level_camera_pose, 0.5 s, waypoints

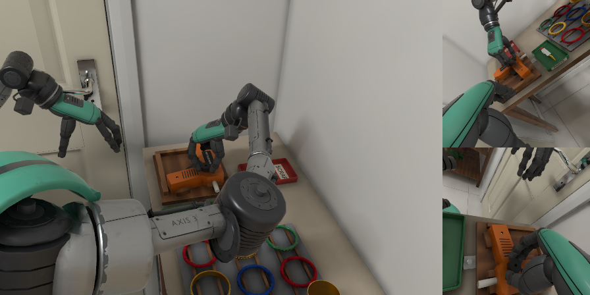R -18 601 758, 0 100 -1, -94 0 34, 19, tips 16 30 124, 24 63 125, 6 64 125, -10 43 56, -22 42 51. L -277 530 718, 0 100 0, -97 0 -25, 96, tips 15 12 123, 21 -106 124, 4 -106 125, -13 -107 122, -28 -104 102. Base. Camera 659, 2 58 81, 100 -3 0
R496650439500600499406500534019t500500500i500500500m500500500r500500500l500500500 L431633430500600500403500475096t500500500i500500500m500500500r500500500l500500500 B500500500

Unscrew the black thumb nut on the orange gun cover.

R496650440499600498444501583025t500496500i500504500m500504499l500499501
